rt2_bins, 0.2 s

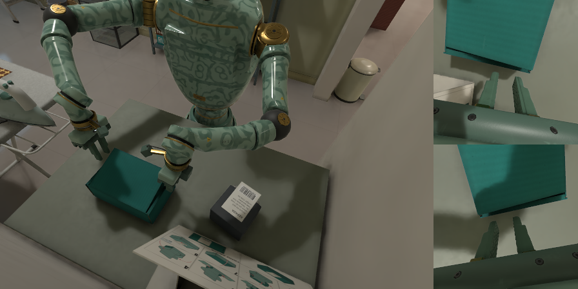R 597 -147 881, 10 15 -98, 99 1 11, 25. L 599 120 883, 9 -15 -98, -100 2 -9, 25. Base. Camera 879 341 1532, -58 -19 -79, -39 92 6

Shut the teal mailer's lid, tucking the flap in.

0 131 127 116 143 93 132 184 131 129 116 112 93 125 184 128 128 128
